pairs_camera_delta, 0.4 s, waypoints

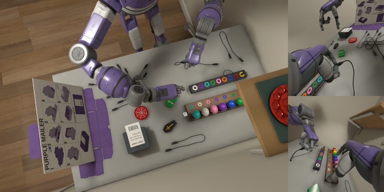R 140 -23 991, 41 6 91, 90 -18 -40, 57, tips 15 -4 124, 15 91 125, 6 44 74, -10 40 66. L 220 -170 1115, -16 30 94, 16 -93 33, 0, tips 18 -35 107, 19 -55 108, 7 -45 63, -10 -43 56. Base. Camera 1181, 1 -23 -97

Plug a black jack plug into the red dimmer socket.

R: position x=+55 y=-64 z=+19 rotation rx=-14.7 ry=+3.2 rz=-4.2 grip=-25 thumb thumb_x=+0 thumb_y=+19 thumb_z=+0 index index_x=+0 index_y=-18 index_z=+0 middle middle_x=+0 middle_y=+0 middle_z=+0 ring ring_x=+0 ring_y=+0 ring_z=+0 | L: position x=+31 y=+22 z=-4 rotation rx=-7.4 ry=-25.1 rz=+2.5 thumb thumb_x=+0 thumb_y=-9 thumb_z=-4 index index_x=+2 index_y=+10 index_z=-7 middle middle_x=+0 middle_y=+0 middle_z=+0 ring ring_x=+0 ring_y=+0 ring_z=+0 | base forward=+0 left=+0 turn_left=+0.0
